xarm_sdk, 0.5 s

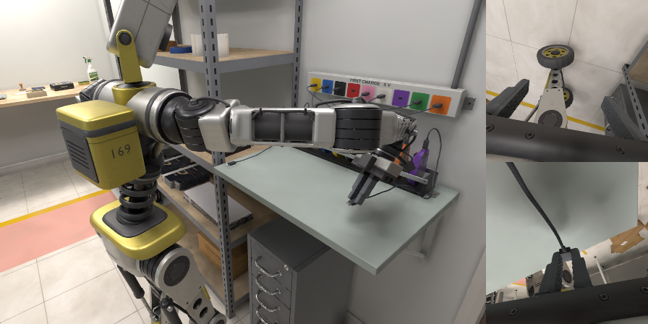R 338 -470 990, -47 22 -85, -51 -86 6, 15. L 145 336 523, -23 -31 -92, 96 -24 -16, 110. Base. Camera -333 -665 1408, 68 59 -43, 64 -77 -3
right.set_servo_cartesian([338.0, -470.3, 989.8, 175.7, 31.3, -33.3])
right.set_gripper_position(115)
left.set_servo_cartesian([144.5, 335.6, 523.1, -170.4, 20.7, 79.4])
left.set_gripper_position(850)
base.move(0.0, 0.0, 0.0)

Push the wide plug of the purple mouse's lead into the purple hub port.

right.set_servo_cartesian([403.6, -465.0, 1070.2, 171.0, 10.5, -77.0])
right.set_gripper_position(0)
left.set_servo_cartesian([144.7, 335.8, 523.0, -170.4, 20.7, 79.4])
